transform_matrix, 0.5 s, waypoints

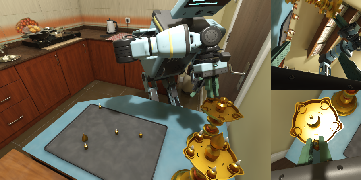R 570 -200 265, 47 -2 -88, -6 -100 -1, 14. L 348 -37 122, 53 -82 21, 2 26 96, 110. Base. Camera 858 -633 578, -77 31 -56, 38 93 -1
right matrix: 0.883 -0.060 0.466 0.570 -0.059 -0.998 -0.017 -0.200 0.466 -0.013 -0.885 0.265; gripper: 0.014
left matrix: 0.845 0.018 0.535 0.348 0.512 0.262 -0.818 -0.037 -0.155 0.965 0.212 0.122; gripper: 0.110
base: 0.000 0.000 0.000

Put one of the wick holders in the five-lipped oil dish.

right matrix: 0.883 -0.061 0.466 0.570 -0.060 -0.998 -0.017 -0.201 0.466 -0.012 -0.885 0.255; gripper: 0.000
